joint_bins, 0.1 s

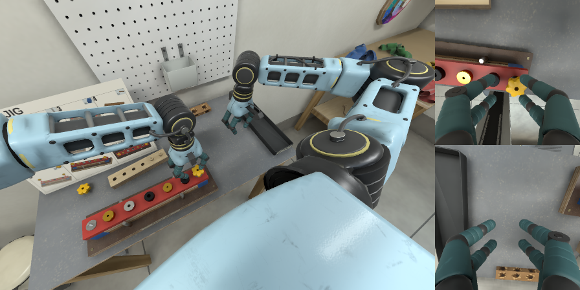R joints 59 91 -63 126 88 -86 -52, 361 -361 135, 1 0 -100, 5 100 0, 35, tips 18 -26 131, 19 26 131, -19 26 131, -19 -26 131. L joints 105 -8 -106 91 -74 72 -1, 332 -127 133, 0 0 -100, -10 -100 0, 36, tips 19 26 131, 19 -26 131, -19 -26 131, -19 27 131. Torso joints 688. Base. Camera 107 -50 577, 43 -36 -82, -64 -76 0

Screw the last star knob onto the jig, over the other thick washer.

128 124 129 133 125 125 112 81 128 128 128 128 128 128 128 128 128 128 128 128 129 139 124 133 128 125 146 82 128 128 128 128 128 128 128 128 128 128 128 128 128 128 128 128
